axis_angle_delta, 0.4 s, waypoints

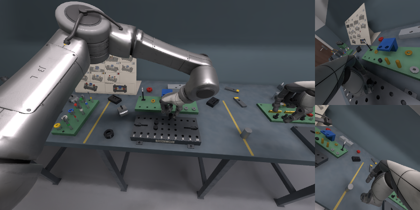R 460 -381 185, 0 0 -100, 100 0 0, 20, tips 14 25 134, 17 75 135, 7 47 80, -11 43 71. L 534 -20 78, 1 0 -100, -50 -87 0, 6, tips 16 -34 134, 17 -65 136, 8 -49 68, -11 -46 60. Base. Head 5 40. Camera 139 5 464, 76 7 -65, 9 -100 0

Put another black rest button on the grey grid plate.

right position: 0.0 0.0 0.0; thumb: 0.0 0.1 0.0; index: 0.0 0.0 0.0; middle: -0.1 0.0 0.0; ring: 0.0 0.0 0.0
left position: -2.0 -2.4 -1.0; rotation: -0.49 0.87 0.01 0.3; gripper: 0.0; thumb: 0.0 -1.2 -0.4; index: 0.2 1.3 -0.4; middle: 0.0 0.0 0.1; ring: 0.0 0.0 0.0
